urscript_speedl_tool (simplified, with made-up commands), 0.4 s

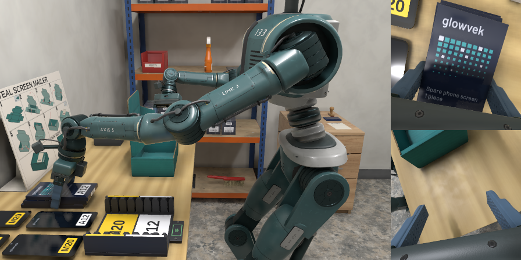R -123 390 1335, -7 83 -56, -96 9 25, 90. L -371 454 830, -30 95 -1, 0 1 100, 83. Base. Camera 1252, 0 30 95, 100 0 0

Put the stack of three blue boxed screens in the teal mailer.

right: speedl(in_tool([0.000, 0.000, 0.000, 0.00, 0.00, 0.00]), a=5)
right: rq_move(47)
left: speedl(in_tool([0.032, -0.003, -0.098, 0.00, 0.00, 0.00]), a=5)
left: rq_move(83)
set_base([0.000, 0.000, 0.000])
